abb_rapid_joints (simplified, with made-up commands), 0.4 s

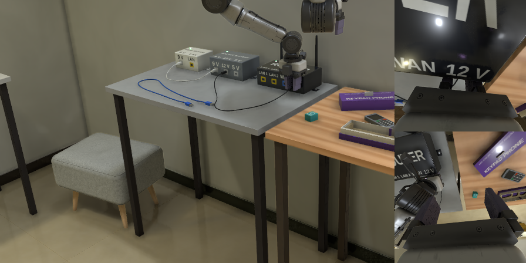R joints -12 6 -26 119 0 -105 27, 274 -115 268, 0 0 -100, 0 -100 0, 94. L joints 10 6 -67 63 13 -62 60, 255 13 38, 0 0 -100, -1 -100 0, 25. Torso joints 701. Base. Camera -1382 -1096 741, 64 65 -40, 68 -73 -8
T_ROB_R: MoveAbsJ [-12.5,6.2,-26.2,118.6,0.0,-104.7,26.8], v10, fine, tool0;
T_ROB_R: g_MoveTo 94.0;
T_ROB_L: MoveAbsJ [9.6,6.3,-66.9,63.2,12.9,-61.9,60.1], v10, fine, tool0;
T_ROB_L: g_MoveTo 24.8;
Set_torso [701.4];
Set_base [0.0,0.0,0.0];

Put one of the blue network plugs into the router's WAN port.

T_ROB_L: MoveAbsJ [9.4,6.7,-66.9,64.3,12.9,-62.6,60.2], v20, fine, tool0;
T_ROB_L: g_MoveTo 32.5;
